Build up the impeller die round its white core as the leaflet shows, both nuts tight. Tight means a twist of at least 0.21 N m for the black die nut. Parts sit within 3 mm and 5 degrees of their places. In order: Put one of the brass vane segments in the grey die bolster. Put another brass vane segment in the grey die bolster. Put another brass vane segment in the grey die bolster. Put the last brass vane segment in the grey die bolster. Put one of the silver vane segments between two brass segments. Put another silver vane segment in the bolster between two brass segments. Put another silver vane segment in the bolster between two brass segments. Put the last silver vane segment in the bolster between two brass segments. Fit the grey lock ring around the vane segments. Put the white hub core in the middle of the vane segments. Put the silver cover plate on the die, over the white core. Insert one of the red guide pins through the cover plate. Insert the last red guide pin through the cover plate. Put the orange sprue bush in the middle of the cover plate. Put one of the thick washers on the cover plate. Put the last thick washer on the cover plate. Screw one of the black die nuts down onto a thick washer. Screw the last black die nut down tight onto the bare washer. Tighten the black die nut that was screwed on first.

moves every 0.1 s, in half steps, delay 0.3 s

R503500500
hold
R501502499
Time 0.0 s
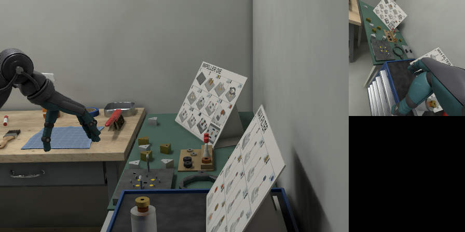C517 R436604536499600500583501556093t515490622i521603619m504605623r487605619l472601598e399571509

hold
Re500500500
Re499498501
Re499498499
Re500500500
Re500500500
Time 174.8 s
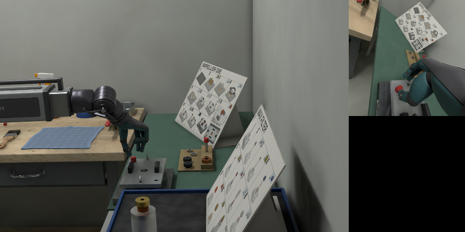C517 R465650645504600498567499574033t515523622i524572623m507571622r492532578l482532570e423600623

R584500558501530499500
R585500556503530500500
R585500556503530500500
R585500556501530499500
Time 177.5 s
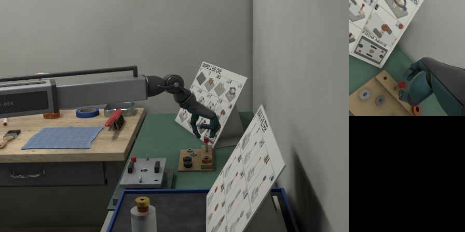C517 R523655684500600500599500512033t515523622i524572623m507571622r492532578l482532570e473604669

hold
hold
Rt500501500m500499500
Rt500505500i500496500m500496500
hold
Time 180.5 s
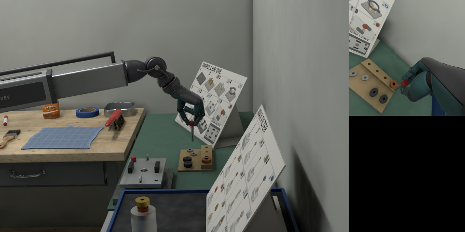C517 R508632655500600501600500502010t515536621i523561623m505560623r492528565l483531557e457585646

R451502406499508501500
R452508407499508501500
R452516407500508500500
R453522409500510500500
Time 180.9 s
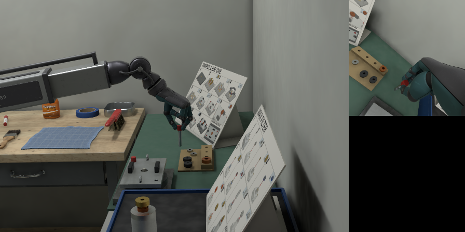C517 R498631634500600500600500496010t515536621i523561623m505560623r492528564l483531557e445584630

R453526409499510501500
R456530412499508501500
R460532419499506501500
R467526437499506501500
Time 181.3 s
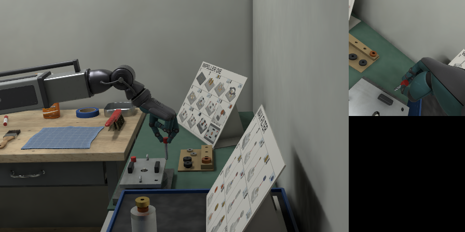C517 R487635614501600501599499489010t515536621i523561623m505560623r492528564l483531557e434588614

R479518459
R490508479499502501500
hold
R501500501
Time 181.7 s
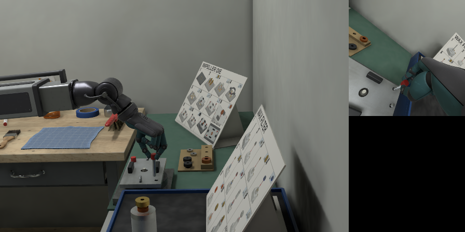C517 R479641600500600501599500486010t515536621i523561623m505560623r492528564l483531557e427592603

hold
hold
hold
Rt499512495m500491496l501500500
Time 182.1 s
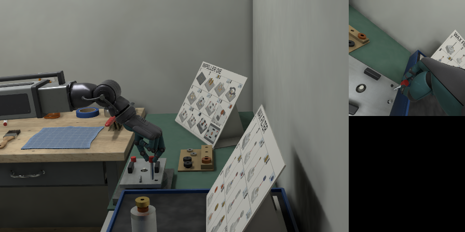C517 R479641599500600500599500485010t515536621i523561623m505560623r492528564l483531557e427592603

R501500504
hold
hold
hold
R503500503
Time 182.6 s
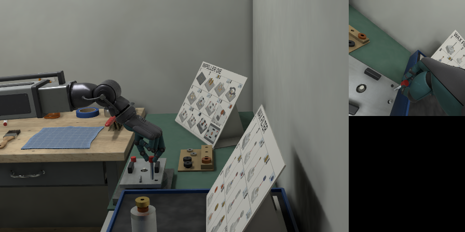C517 R479641599500600500599500485010t514535621i523560622m506560623r492528564l483531556e427592603

R507504504501500499500
R508506506
R507506507501500496500
R508504509501500496500
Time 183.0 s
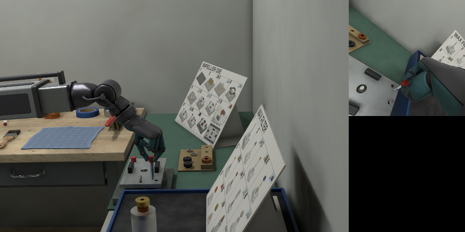C517 R480641599500600501599500485010t514535621i523560622m506560623r492528564l483531556e427593603

R508506509
R507508507501500499500
R503508503t502513496
R501510501
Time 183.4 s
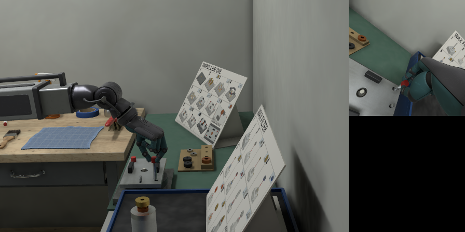C517 R481642601502600502599498485010t514535621i523560622m506560623r492528564l483531556e428594604

R501510501
R501510501
R501510501
R501512501
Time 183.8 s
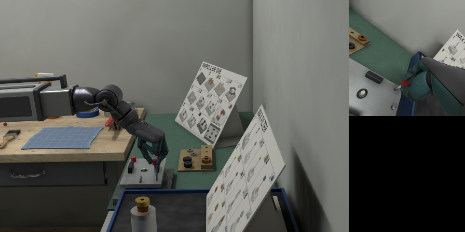C517 R481645601503600502599497485010t514535622i523560622m506560622r492528564l483531556e428596604

R501512501
R501510501
R501510501
R501510501
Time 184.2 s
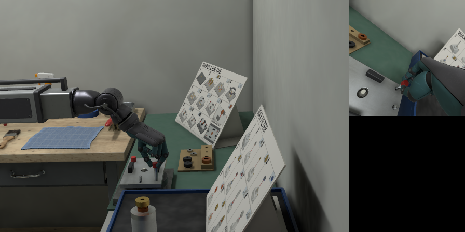C517 R481647601503600502599497485010t514535622i523560622m506560622r492528564l483531556e428598604

R501510501
R501510501
R501512501
R501512501
